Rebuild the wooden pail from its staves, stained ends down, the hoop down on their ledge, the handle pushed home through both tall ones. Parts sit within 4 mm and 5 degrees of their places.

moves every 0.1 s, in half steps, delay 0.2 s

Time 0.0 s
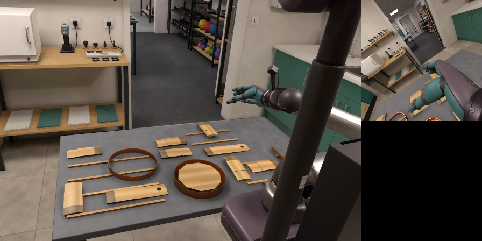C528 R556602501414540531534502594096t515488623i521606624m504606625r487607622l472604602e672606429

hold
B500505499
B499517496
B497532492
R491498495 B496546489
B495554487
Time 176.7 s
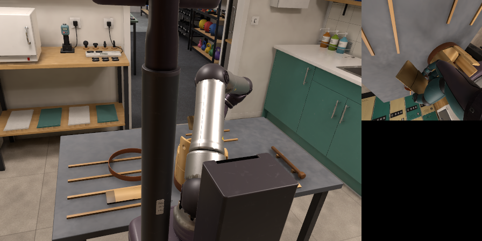C528 R532642523404528510520586454035t516513624i514581625m506545563r490543556l478542551e531571457

R546454489549490517500
R547454487550490515500
R548456483551490511500
R549460479551490509500
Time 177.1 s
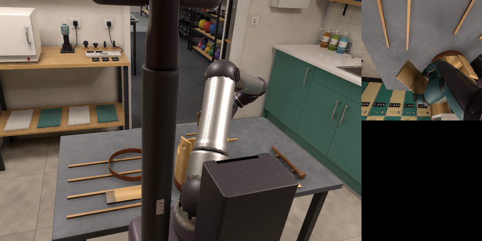C528 R539634522402515509513597480035t515513624i514581625m506545563r490543556l478542551e538566452

R550464476552492507500
R551468472550494507500
R552472468550494505500
R553478462551496503500e526484470
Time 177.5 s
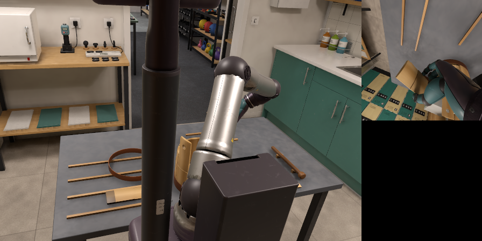C528 R546628520401507507508600506035t515513624i514581625m506545563r490543556l478542551e542563448

R553486456553496501500
R554494450552498499500
R554502442552502497500
R552510435552504497500
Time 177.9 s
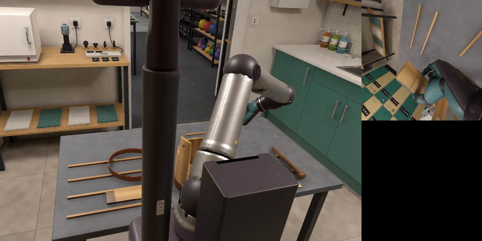C528 R555625513400503506505592538035t515513624i514581625m506545563r490543556l478542551e548560442

R548522426551506495500
R543532420550508492500
R537540412549512488500
R530546409547514487500
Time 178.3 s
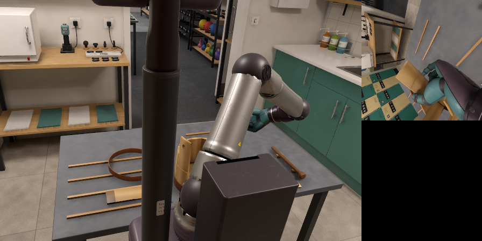C528 R563626504400503508507579561035t515513624i514581625m506545563r490543556l478542551e552558437

R522548407543516484500
R513550408540516481500
R505550408537518478500e521494474
R498548411535518476500e518494478
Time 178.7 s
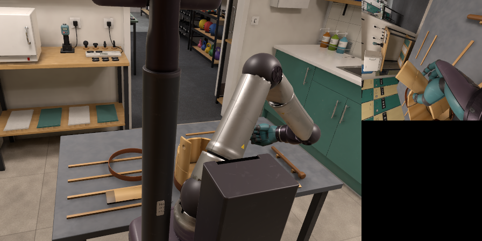C528 R569634489402507518519557580035t515513624i514581625m506545563r490543556l478542551e558555429

R489546413534520474500
R483542415530520473500
R476540417526520470500
R468538422523520469500
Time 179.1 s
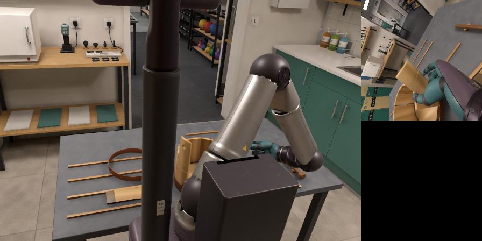C528 R569643475406515531534537587035t515513624i514581625m506545563r490543556l478542551e561554425

R463536427521520468500
R456536429517520467500
R450534436515518467500
R448536443510516468500
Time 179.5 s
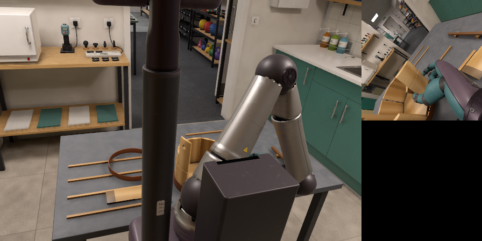C528 R565649464413524543548520586034t515513624i514581625m506545563r490543556l478542551e562554422

R454540461506512475500
R465542476502508484500
R478532490
R487518495501500496500
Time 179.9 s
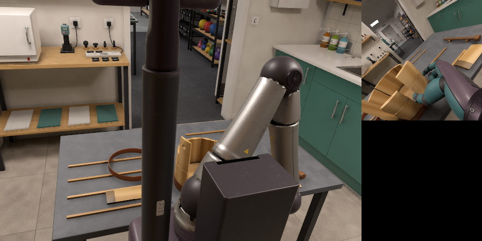C528 R557656455424536554559504581034t515513624i514581625m506545563r490543556l478542551e567556421

hold
hold
hold
R500498500
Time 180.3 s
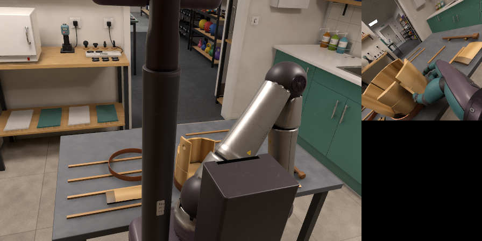C528 R555659454425538554559502580034t515513624i514581625m506545563r490543556l478542551e569558422

hold
R500500500
R500504502502502500500
R497508503
R497510505503502503500
R495510505503500503500
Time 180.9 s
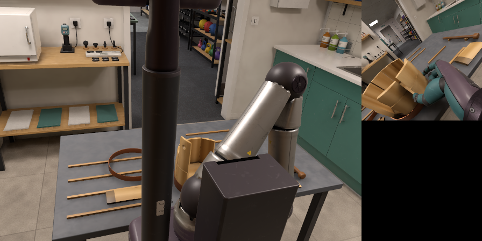C528 R555660454425538555560502580034t515513624i514581625m506545563r490543556l478542551e570559422

R497512505505500503500
R497512505
R495512505506500501500
R495510505
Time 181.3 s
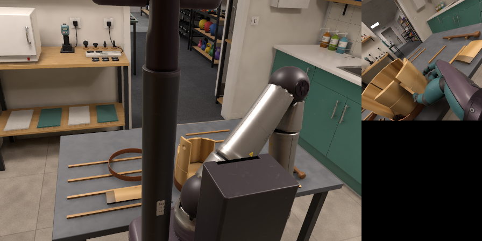C528 R555662455425535556560501580034t515514624i514581625m506545563r490543556l478542551e572561423

R495510505505502503500
R497510505
R497512503
R498510501
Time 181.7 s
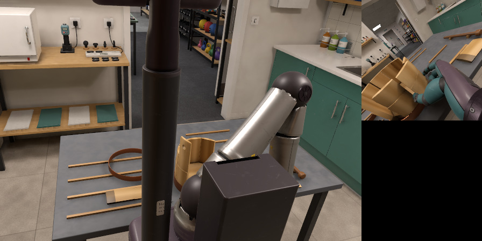C528 R554664456425533557560500580034t515514624i514580625m506545563r490543556l478542551e576565425

hold
hold
hold
hold
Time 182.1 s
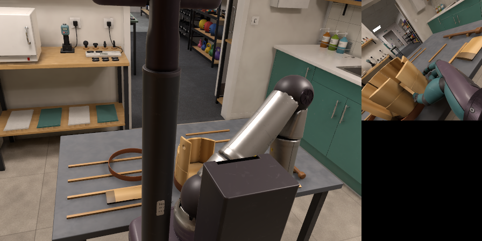C528 R554665457425532557560500580034t515514624i515580625m506545563r490543556l478542551e577567426

hold
hold
R498500500
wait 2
Rt500508500i501490499
Rt500506500i501492499
Rt500505500i501494500
Rt500505500i501495500m500500501r500500501l500500501
Rt500504500i500496500m500500502r500500502
